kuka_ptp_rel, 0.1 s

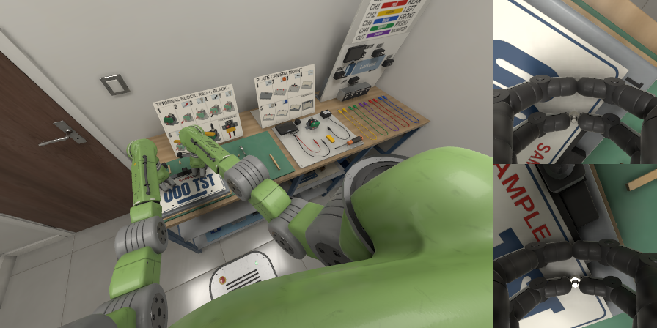R joints -20 23 61 1 33 -97 73, 593 7 53, 3 8 -100, 91 -41 0, 0, tips 18 -8 130, 18 5 130, -18 11 129, -18 -11 129. L joints -3 12 49 38 41 -126 -102, 576 184 53, -4 7 -100, 86 51 0, 0, tips 18 8 130, 18 -5 130, -18 -11 129, -18 11 129. Torso joints 784. Base. Camera 99 -28 759, 52 -22 -82, -39 -92 0

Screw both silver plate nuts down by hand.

R: PTP_REL {A1 0.01, A2 0.10, A3 -0.09, A4 -0.02, A5 -1.06, A6 0.41, A7 11.98}
L: PTP_REL {A1 -0.08, A2 0.23, A3 -1.74, A4 2.24, A5 -0.63, A6 0.64, A7 -12.90}
